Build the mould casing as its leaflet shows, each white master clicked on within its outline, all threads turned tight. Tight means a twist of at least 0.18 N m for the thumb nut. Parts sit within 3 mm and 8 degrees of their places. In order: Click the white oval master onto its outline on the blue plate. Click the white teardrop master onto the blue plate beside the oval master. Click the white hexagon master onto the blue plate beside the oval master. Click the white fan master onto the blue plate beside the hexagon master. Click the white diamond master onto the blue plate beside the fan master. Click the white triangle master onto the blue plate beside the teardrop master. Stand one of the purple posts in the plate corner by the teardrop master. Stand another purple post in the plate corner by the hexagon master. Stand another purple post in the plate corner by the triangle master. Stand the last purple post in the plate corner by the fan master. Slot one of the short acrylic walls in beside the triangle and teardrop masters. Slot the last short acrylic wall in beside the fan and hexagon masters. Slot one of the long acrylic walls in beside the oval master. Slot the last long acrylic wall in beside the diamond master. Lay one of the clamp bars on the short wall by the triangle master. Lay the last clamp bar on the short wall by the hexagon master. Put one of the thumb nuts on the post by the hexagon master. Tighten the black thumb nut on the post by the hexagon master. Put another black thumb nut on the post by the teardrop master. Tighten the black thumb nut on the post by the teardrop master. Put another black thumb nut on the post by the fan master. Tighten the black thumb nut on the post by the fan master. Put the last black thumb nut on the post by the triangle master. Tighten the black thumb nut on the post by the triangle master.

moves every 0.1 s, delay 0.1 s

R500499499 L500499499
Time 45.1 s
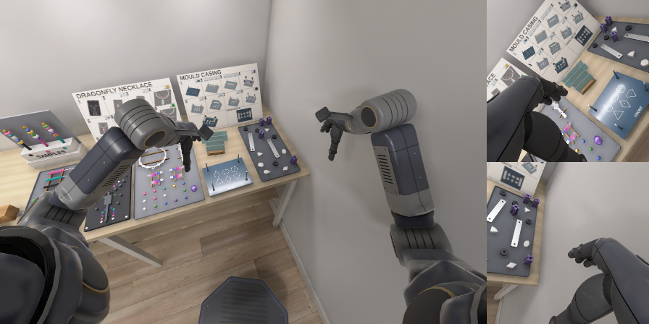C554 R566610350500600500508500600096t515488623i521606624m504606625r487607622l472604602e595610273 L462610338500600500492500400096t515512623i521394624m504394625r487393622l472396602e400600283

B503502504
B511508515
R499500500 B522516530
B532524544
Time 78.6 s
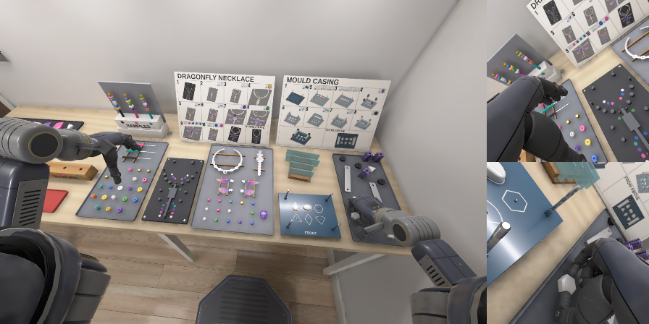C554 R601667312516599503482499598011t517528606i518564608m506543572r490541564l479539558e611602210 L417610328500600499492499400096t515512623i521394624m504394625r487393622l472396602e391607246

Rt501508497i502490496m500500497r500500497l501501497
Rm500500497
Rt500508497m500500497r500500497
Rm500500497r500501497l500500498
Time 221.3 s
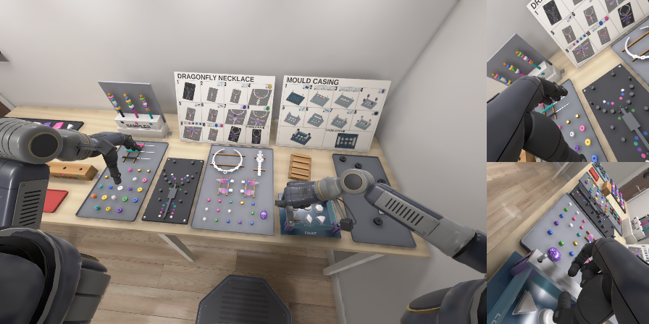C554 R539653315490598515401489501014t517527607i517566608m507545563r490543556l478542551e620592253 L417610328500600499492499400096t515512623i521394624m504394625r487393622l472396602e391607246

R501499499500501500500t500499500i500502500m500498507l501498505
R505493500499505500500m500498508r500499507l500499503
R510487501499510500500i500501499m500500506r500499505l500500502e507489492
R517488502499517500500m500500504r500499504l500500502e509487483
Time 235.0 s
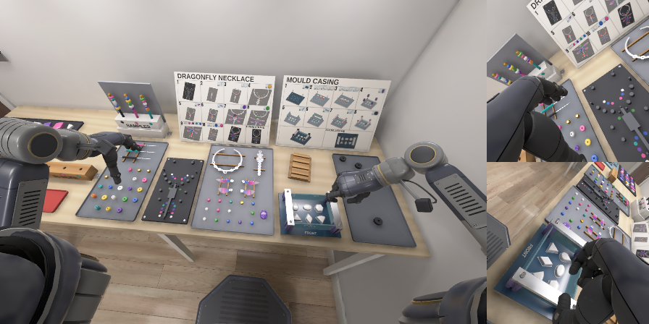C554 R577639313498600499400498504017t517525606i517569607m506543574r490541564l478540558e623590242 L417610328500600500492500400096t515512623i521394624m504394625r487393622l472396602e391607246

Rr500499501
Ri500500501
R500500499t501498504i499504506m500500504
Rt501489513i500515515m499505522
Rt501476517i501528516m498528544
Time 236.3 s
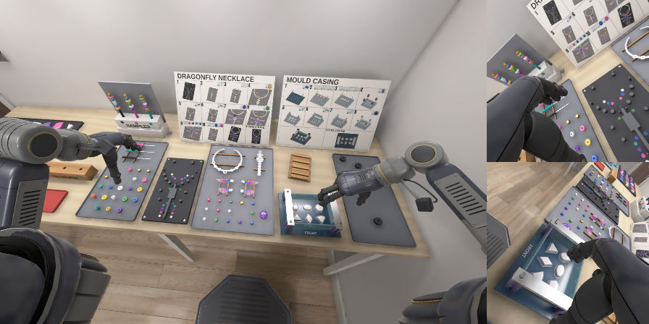C554 R577639313498600499400498504096t516488623i524606624m506606625r490540566l479539560e623590242 L417610328500600499492499400096t515512623i521394624m504394625r487393622l472396602e391607246

R517503519500513500500t500517501i500484501m500488500
R528507532500522499500t500512501i500486501m500488500
R536511539500527499500t500512500i500488500m500488500e499500509
R538512543501529499500t500513500i500488500m500488500e499498512
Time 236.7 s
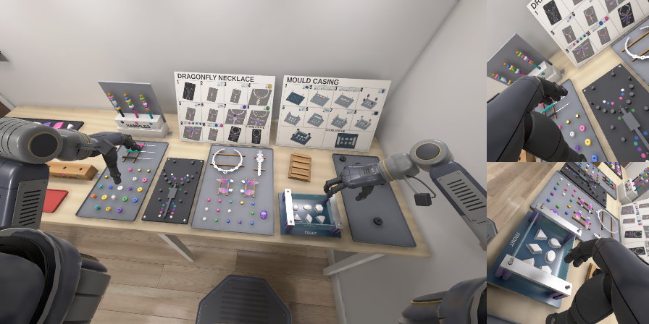C554 R583640321498600499402499522076t515502624i524591625m506595625r490540566l479539560e622591244 L417610328500600500492500400096t515512623i521394624m504394625r487393622l472396602e391607246

R538513543501530499500t500512500i500489500m500488500e497501514
R538514543501530499500t500511500i500488500m500488500e496502517
R538514542501529499500t500509500i500495500m500488500e495501520
R538514543501529498500t500503500i500495500m500495500e494500523
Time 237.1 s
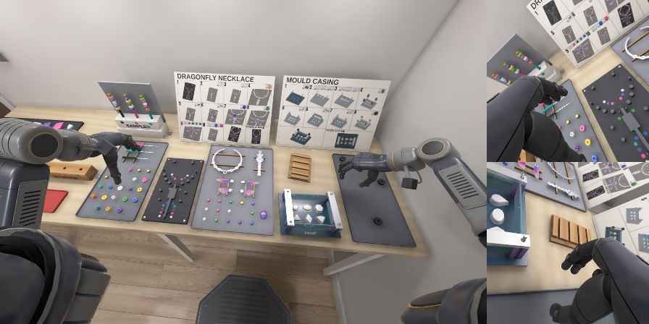C554 R600647340498600499422499562049t515516625i524578626m506580625r490540566l479539560e621591250 L417610328500600499492499400096t515512623i521394624m504394625r487393622l472396602e391607246

R538515544501530498500t500502500i500496500m500495500e492499528
R537514542501529498500i500498500m500499500e490498529
R532513537501526499500t500505499i499497499m500497499r500500499l500501499e489497530
R523510526501518499500t500501500i500499500m501500500r500500501
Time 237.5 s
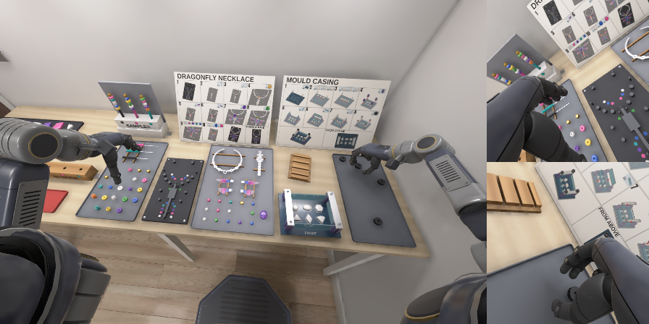C554 R616653359500600499456500590037t515520625i524572626m506573625r490540566l479539560e617591262 L417610328500600500492500400096t515512623i521394624m504394625r487393622l472396602e391607245

R511504512501509498500t500505499i500497499m500498499r500500499
Rt500500501i500500501m500499500r500500501l501500501
Rt500503500i500499500r500501500l501500500
Rt500499500i500501500m500500501r500500501l500500501
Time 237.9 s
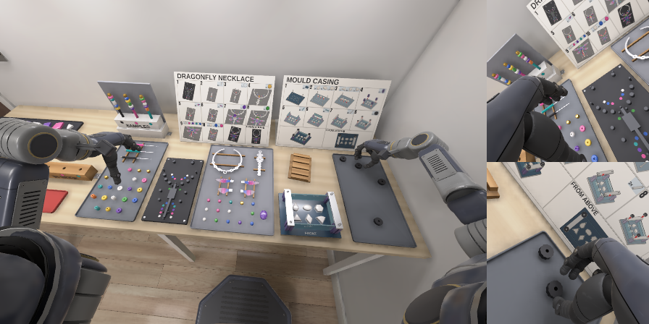C554 R622656366500600500472500596032t515524624i524570625m506571624r490540566l478539559e615590268 L417610328500600499492499400096t515512623i521394624m504394625r487393622l472396602e391607245

Rt500499500i500501500
hold
R499503499
R498510499500500501500
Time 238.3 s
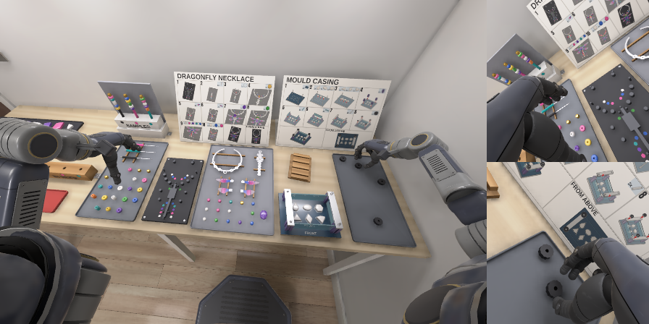C554 R622656367501600500472500596033t515523624i524571625m506571625r490540566l478539560e615590268 L417610328500600499492499400096t515512623i521394624m504394625r487393622l472396602e391607245

R498515500
R499515500
R500510499
hold
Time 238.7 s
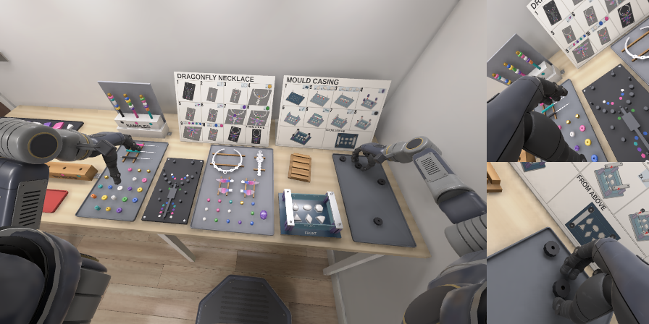C554 R622662367500600500472500596034t515523624i524571625m506571625r490540566l478539560e613593270 L417610328500600499492499400096t515512623i521394624m504394625r487393622l472396602e391607245

hold
hold
Rt500505500i500495500m500495500
hold
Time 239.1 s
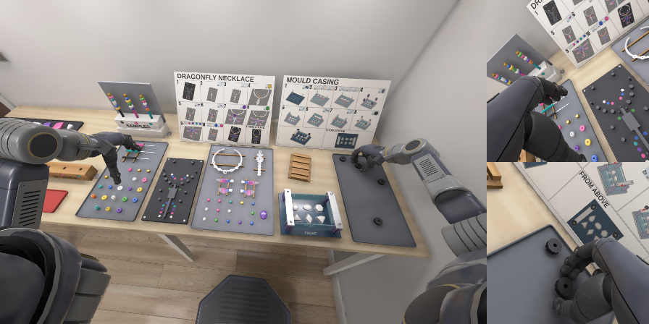C554 R622663367500600500472500596034t515523624i524571625m506571625r490540566l478539560e612593270 L417610328500600499492500400096t515512623i521394624m504394625r487393622l472396602e391607245

Rt500505500i500494500m500495500
Rt500505500i500494500m500495500
Rt500505500i500494500m500495500
Rt500505500i500494500m500495500
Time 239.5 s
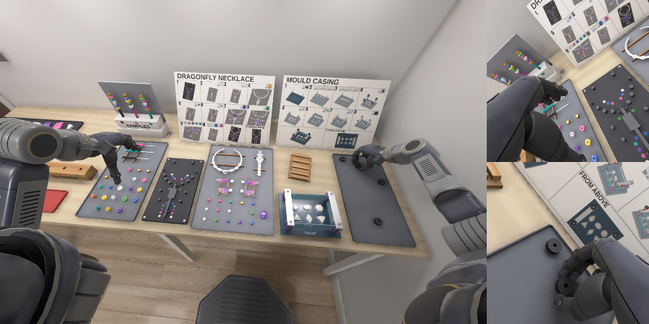C554 R622663367500600500472500596021t515528625i524564626m506565626r490540566l478539560e612593270 L417610328500600499492499400096t515512623i521394624m504394625r487393622l472396602e391607245

Rt500503499i500498499m500499499
Rt501508497i499496498m500497498r500500498l501500498
Rt501513496i499495498m500495498r500500497
Rt501514496i499494498m500494498l501500497
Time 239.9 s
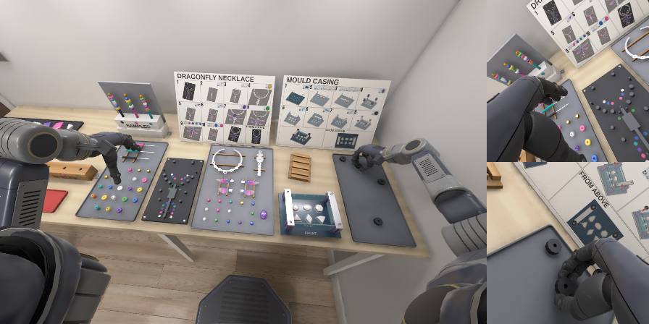C554 R622663367500600500472500596019t515529624i524563625m506563625r490540566l479539559e612593270 L417610328500600499492499400096t515512623i521394624m504394625r487393622l472396602e391607245

Ri499493498r500500497
Rr500500497l501500497
Rr500500497
Rr500500497l500500498
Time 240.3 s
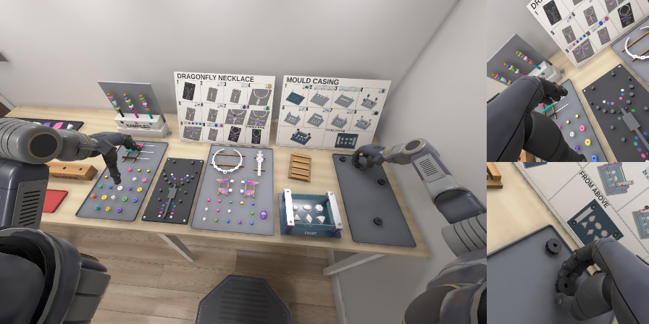C554 R622663367500600500472500596018t515530624i524563625m506563625r490540562l479540556e612593270 L417610328500600499492499400096t515512623i521394624m504394625r487393622l472396602e391607245

Rr500500497l500500498
hold
Rt502513497r500501497l500501498
hold
R499498499
Rr500501499l500501499
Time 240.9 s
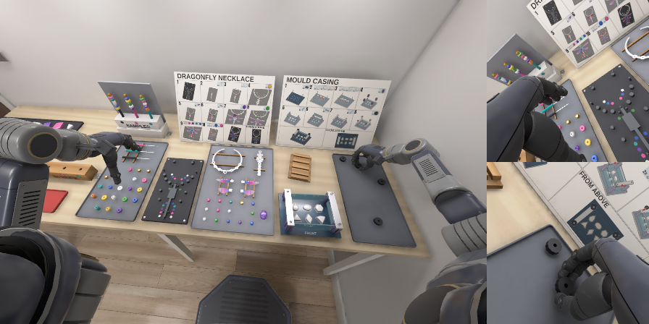C554 R622663367500600500472500596018t515530624i524563625m506563625r490540557l478540552e612593270 L417610328500600499492499400096t515512623i521394624m504394625r487393622l472396602e391607245

hold
hold
R494492496500494500500m500493497r499502499l500501499
R486486492500487500500
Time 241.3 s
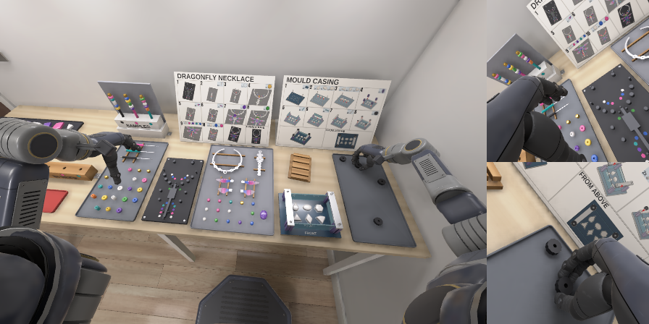C554 R621662366500600500471500596018t515530624i524563625m506563625r490541557l478541552e612593270 L417610328500600499492499400096t515512623i521394624m504394625r487393622l472396602e391607245

R478485488500480500500
R472487485500474500500e502496499
R468488483500470501500e501495503
R468489482500468501500
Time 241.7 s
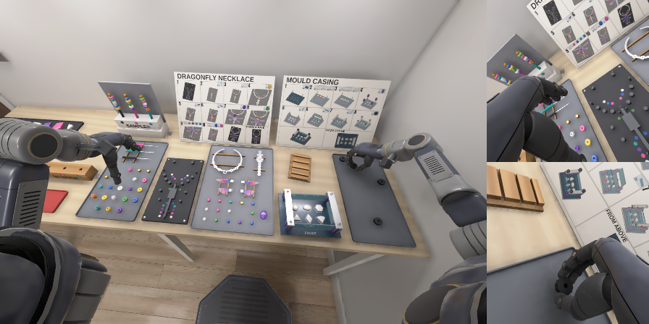C554 R613657362500600500445500584018t515530624i524563625m507563625r490543556l478542551e614592268 L417610328500600499492499400096t515512623i521394624m504394625r487393622l472396602e391607245

R469489482500468500500
R471489482500468500500
R472489482499468500500
R473489481499468501500e496491514
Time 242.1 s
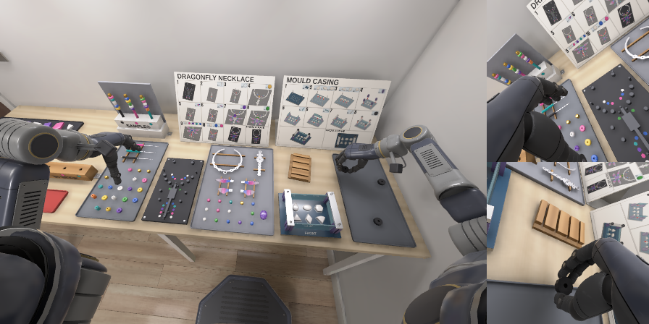C554 R598652353500600500410500543018t515530624i524563625m507563625r490543556l478542551e614591269 L417610328500600499492499400096t515512623i521394624m504394625r487393622l472396602e391607245

R476490481500468501500e497490514
R479490481500469500500
R481490481499469500500
R483489480499468500500
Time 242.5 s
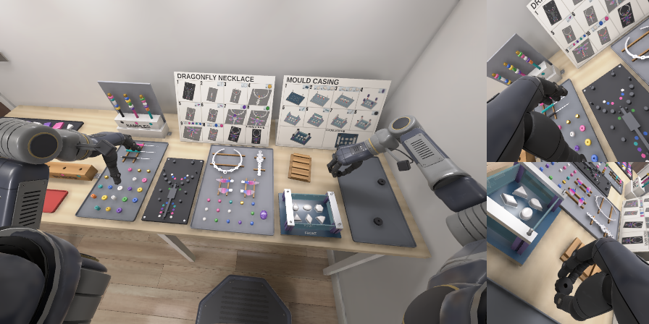C554 R588648345500600500400500496018t515530624i524563625m507563625r490543556l478542551e613588274 L417610328500600499492499400096t515512623i521394624m504394625r487393622l472396602e391607245

R485489480499468500500
R487490480500469500500e496490513
R488490480500469500500
R490490480500469500500
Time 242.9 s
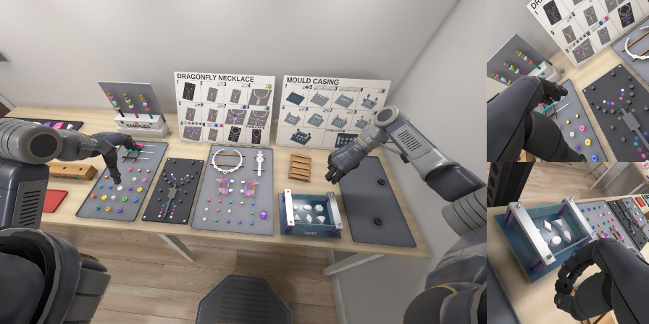C554 R582643337500600501413500450018t515530624i524563625m507563625r490543556l478542551e611584278 L417610328500600499492499400096t515512623i521394624m504394625r487393622l472396602e391607245

R491493480499469500500
R493496480499470500500e498488508
R495499482500473500500e501480508
R496501486500478500500e500479508
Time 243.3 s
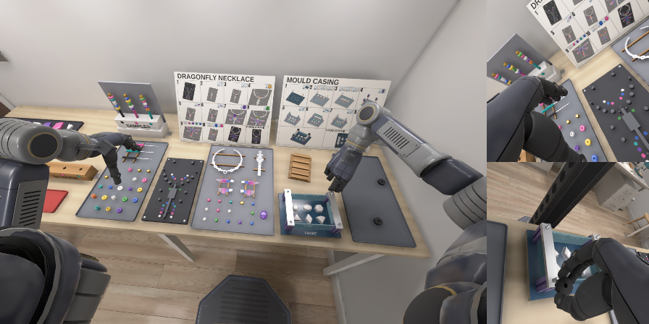C554 R579641329500600500445500416018t515530624i524563625m507563625r490543556l478542551e610581281 L417610328500600499492499400096t515512623i521394624m504394625r487393622l472396602e391607245

R497501491499488500500e499487505
hold
hold
R501499500500500500500
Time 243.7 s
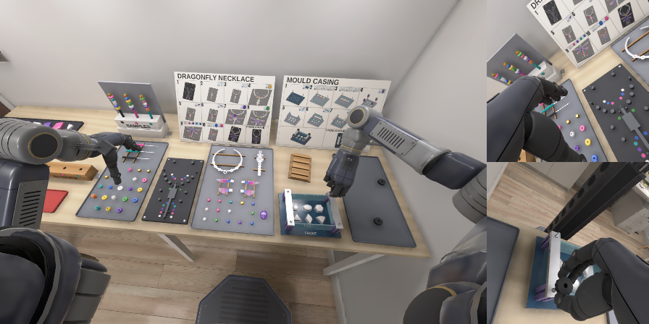C554 R578641326500600500459500409018t515530624i524563625m507563625r490543556l478542551e611575283 L417610328500600499492499400096t515512623i521394624m504394625r487393622l472396602e391607245

hold
R500500499
R500503498
R501507498
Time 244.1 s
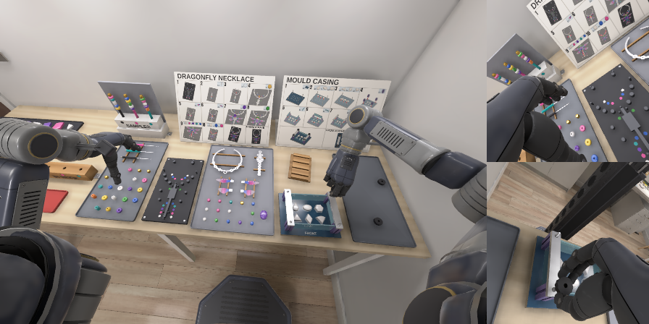C554 R578642326500600500459500409018t515530624i524563625m507563625r490543556l478542551e610575283 L417610328500600499492499400096t515512623i521394624m504394625r487393622l472396602e391607245

R501508499
R500507499
R500503499501500500500
R501501499
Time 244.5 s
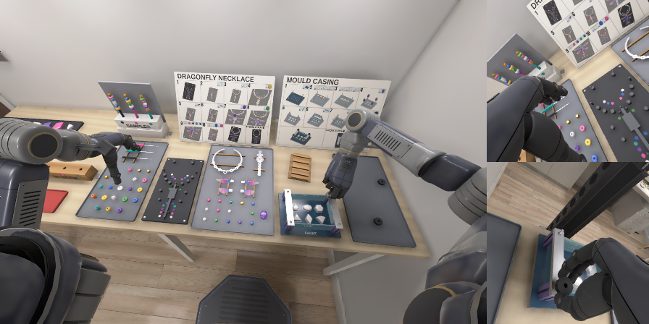C554 R578645326500600500459500409018t515530624i524563625m507563625r490543556l478542551e610577283 L417610328500600499492499400096t515512623i521394624m504394625r487393622l472396602e391607245

hold
hold
R501501499
R500503499
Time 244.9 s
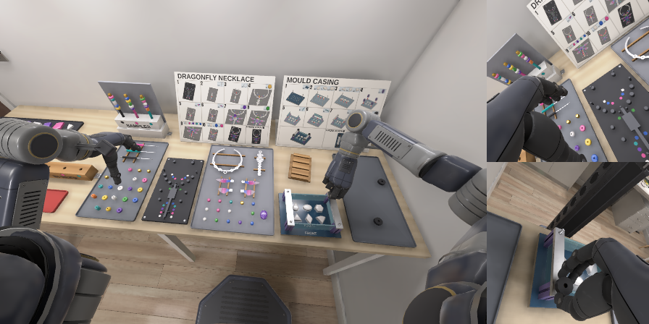C554 R578645326500600500459500409018t515530624i524563625m507563625r490543556l478542551e610577283 L417610328500600499492500400096t515512623i521394624m504394625r487393622l472396602e391607245

R500504499
R501503499500504500500t503513496m499494498
R501501499500523500500
R501500499500543500500e517510472
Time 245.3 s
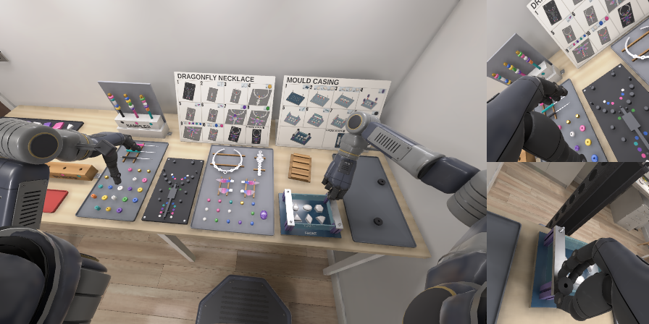C554 R578646326500600500453500412018t515530624i524563625m506563625r490543556l478542551e610578283 L417610328500600499492499400096t515512623i521394624m504394625r487393622l472396602e391607245

R502499498500552501500
R502499498501554501500e522512454
R501499498500554500500
R501499498500554500500e515511448
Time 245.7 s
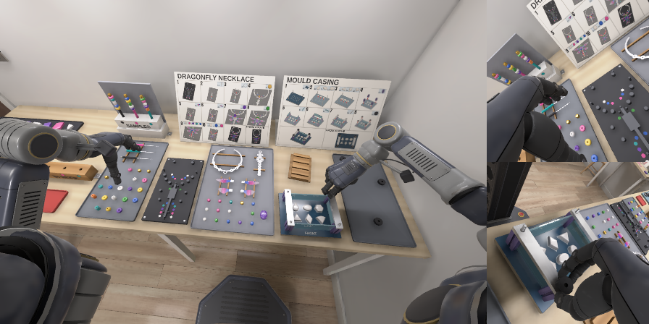C554 R578647325501600500405501469018t516531624i524563626m506564625r490543556l478542551e619583267 L417610328500600499492499400096t515512623i521394624m504394625r487393622l472396602e391607245

R501499498501554501500
R501499498501553501500e508506449
R500499498500550501500
R500499498500546500500
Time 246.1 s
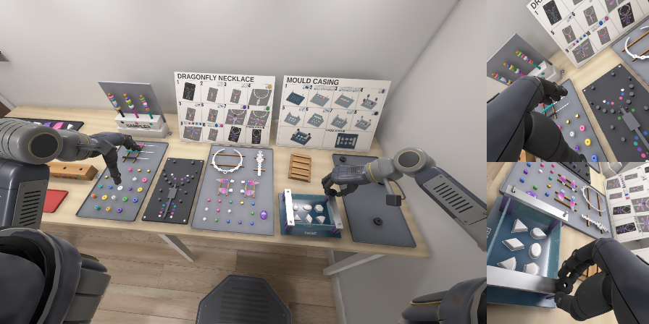C554 R578647325500600500412500547018t516531624i524563626m506564625r490543556l478542551e624587245 L417610328500600499492500400096t515512623i521394624m504394625r487393622l472396602e391607246

R500499498500543500500t501511497i498491497e499504473
R499499497500541500500e488526475
R499499497500541500500e480539480
R499499498500544500500
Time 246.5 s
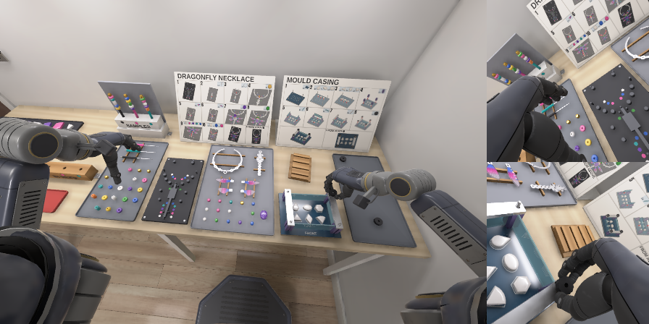C554 R578647325500600499457501590018t515531624i524563625m506564626r490543556l478542551e623591232 L417610328500600499492499400096t515512623i521394624m504394625r487393622l472396602e391607245

R499499498500546500500
R499499499501549500500
R499499499500552500500
R500498499500554500500
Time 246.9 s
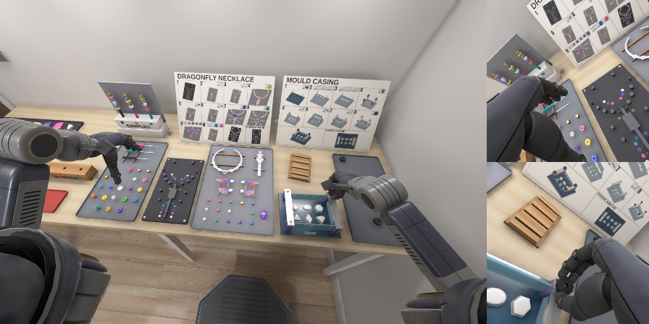C554 R577647325500600500517500599018t515531624i524563625m506564625r490543556l478542551e611609231 L417610328500600499492499400096t515512623i521394624m504394625r487393622l472396602e391607246

R500499499500554499500i498492498e465527544
R499499499500540499500t501506499i499496499m500497499
R499499498500519499500t499500500i500501500m500501500
R500499498t500499500i500502500m500502500
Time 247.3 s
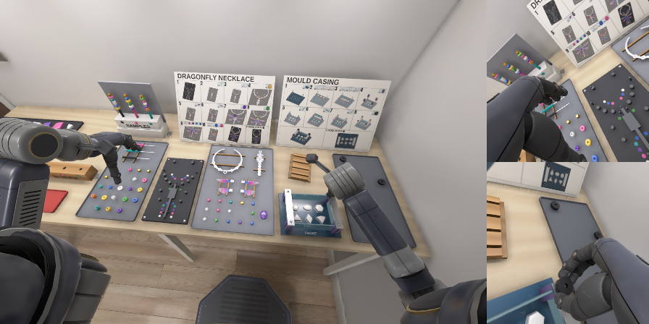C554 R577646325500600501580500560019t514530624i524563625m506564626r490543556l478542551e597622245 L417610328500600499492499400096t515512623i521394624m504394625r487393622l472396602e391607245

Rt501497500i500503500m500503500
Rt501496500i500503500m500504500
Rt500497500i500503500m500503500
hold
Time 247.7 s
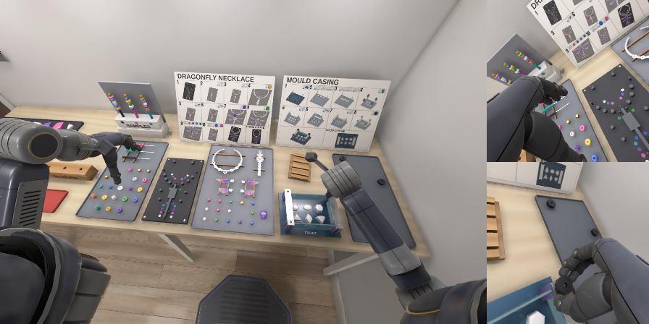C554 R577646325500600501581499559026t515526624i524567626m506568626r490543556l478542551e596622247 L417610328500600500492500400096t515512623i521394624m504394625r487393622l472396602e391607246

Rr500498503l500500502
Rr500498506l501498505
R501500499r500499504l501497506
Rr500500503l500499503
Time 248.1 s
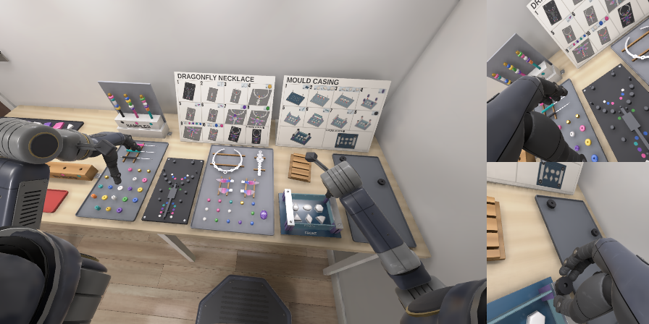C554 R577646325500600500581499559028t515526624i524568626m506569626r490541559l478542553e596622247 L417610328500600499492499400096t515512623i521394624m504394625r487393622l472396602e391607246

Rr500500502l500500502
Rl500500502
Rr500500502
R500500499500498500500r500500502
R500500498500491500500r500500502l501500501
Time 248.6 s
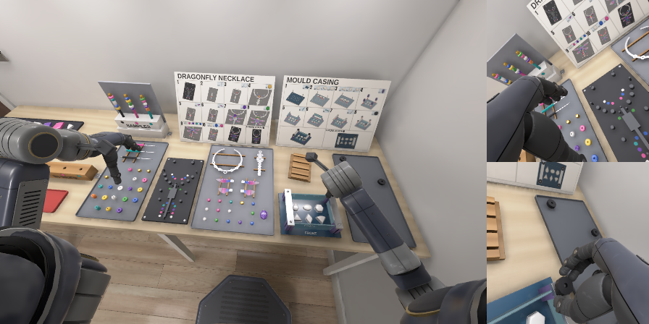C554 R577647325500600500581499559029t515525624i524569626m506569626r490541563l478540558e596622247 L417610328500600499492499400096t515512623i521394624m504394625r487393622l472396602e391607246

R501500498500481500500r500500502
R501500499500467500500e522486472
R501499499500455500500l500499501
R501500498500449501500r500499501e536466467
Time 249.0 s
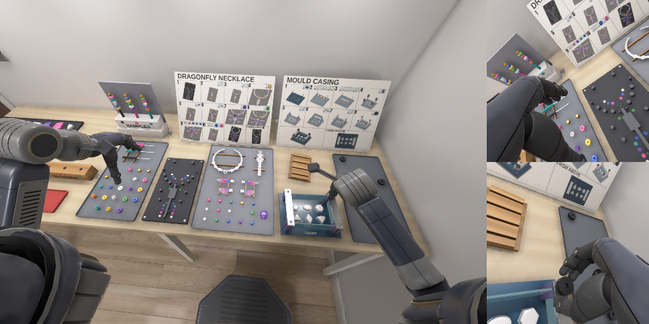C554 R578647325501600500552500585029t515525624i524569626m506569626r490541565l479540559e601619239 L417610328500600499492499400096t515512623i521394624m504394625r487393622l472396602e391607246

R501500498500449501500m501500500
R501500498500452501500
R501499499501454501500
R502499499501457501500
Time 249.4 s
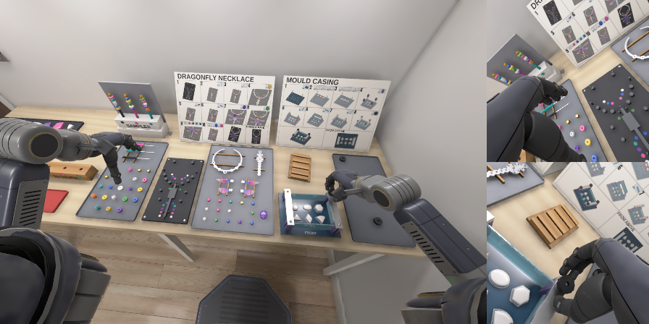C554 R577647325501600499480501598029t515525624i524569626m507569626r490540566l478539560e616602230 L417610328500600500492500400096t515512623i521394624m504394625r487393622l472396602e391607246

R502498500501459501500
R501498501501458501500
R500499501500456501500
R500499500500454500500
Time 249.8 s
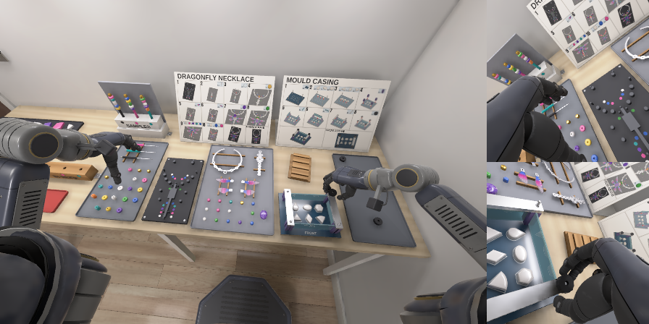C554 R578647325501600500431501572029t515525624i524569626m507569626r490540566l478539560e623590235 L417610328500600499492500400096t515512623i521394624m504394625r487393622l472396602e391607246

R500499500501451500500
R500499500500449500500e494492549
R499500500500449500500
R500500500500449500500e487486552
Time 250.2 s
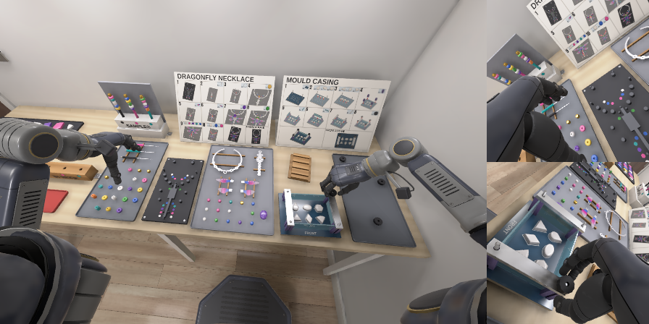C554 R578647325500600500400500507029t515525624i524569626m507569626r490540566l478539560e622588253 L417610328500600499492499400096t515512623i521394624m504394625r487393622l472396602e391607246

R500500500500448500500
R499499500500449499500e481483546
R499499499501449499500
R500499499500454500500
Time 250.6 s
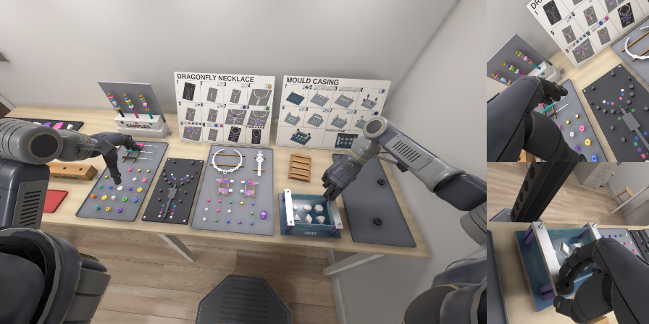C554 R578647326500600500431500428029t515525624i524569626m507569626r490540566l478539560e615582274 L417610328500600499492499400096t515512623i521394624m504394625r487393622l472396602e391607245

R500500499500473500500
R500500499500491499500
R501500499
Rt500505500i500494500m500494500
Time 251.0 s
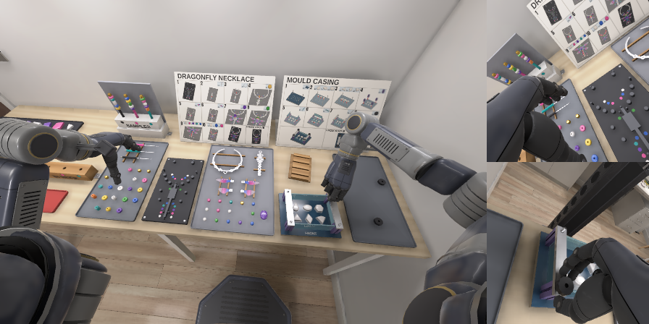C554 R578647326500600500460500408029t515525624i524569626m507569626r490540566l478539560e610580282 L417610328500600499492499400096t515512623i521394624m504394625r487393622l472396602e391607245

hold
Rt500505500i500494500m500494500
Rt501502499i499499499m499498498
Rt501506498i499497499m499496498r500501498l501501499
Rt501508497i499497498m499495497r500500497l501501497
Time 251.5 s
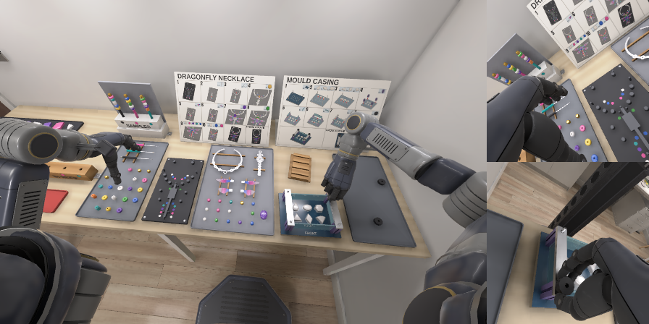C554 R578647326500600500459500409021t515529624i524564626m506566626r490540566l478539560e610579283 L417610328500600499492500400096t515512623i521394624m504394625r487393622l472396602e391607245

R500499499500505500500m500495498e502497498
R500499499500525500500i499496499r500500497l501500497e510503485
R501499498501544500500r500500497
R501499498501552501500t500507499l500500498e521514460
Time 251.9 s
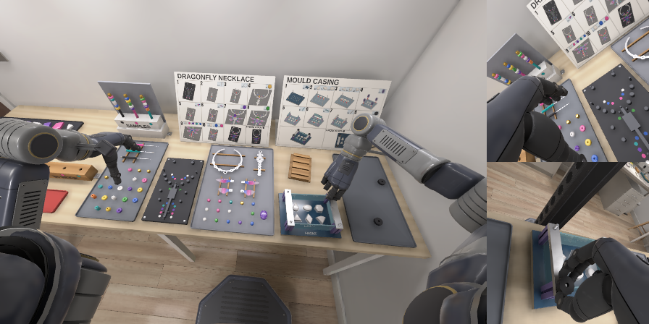C554 R578647325501600500437500422019t515531623i524564625m506565625r490540562l479540556e612580280 L417610328500600499492499400096t515512623i521394624m504394625r487393622l472396602e391607245

R501499498500553501500i500495499m500494499r500500497l500500498
R501499499500553500500t500509498m500494498l500500498e517514451
R500499499500554500500t501510497i499494498m500493497r500501497l500501498
R500499499501554500500m500492497l500501498e510510447
